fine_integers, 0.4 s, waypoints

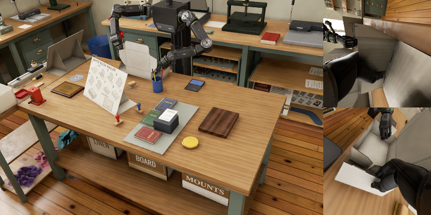R 542 -129 89, -2 -23 -97, 8 97 -23, 0, tips 11 28 105, 17 38 102, 4 41 104, -10 45 101, -23 48 93. L 500 149 24, 66 2 -75, -10 99 -6, 0, tips 13 -32 104, 18 -42 105, 4 -42 104, -11 -40 102, -23 -40 91. Base. Camera 2039 1520 1155, -62 -53 -58, -61 79 -7
54242,-12927,8894,-1217,-31081,3634,0,1126,2815,10480,1740,3797,10213,392,4061,10444,-1012,4470,10148,-2275,4805,9299,49951,14948,2435,-1461,24114,-326,0,1274,-3176,10436,1788,-4160,10524,352,-4157,10382,-1054,-3983,10185,-2257,-4002,9059,0,0,0

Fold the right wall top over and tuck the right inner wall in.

53863,-10169,10076,-1337,-30765,5316,0,1820,6395,8485,1664,2991,9812,426,3218,9967,-968,4201,10014,-2217,4103,9074,50069,15042,2085,-1479,24100,-310,0,1789,-6084,8990,1486,-1842,9126,379,-3709,10125,-969,-3607,9999,-2257,-4102,9159,1,-27,0
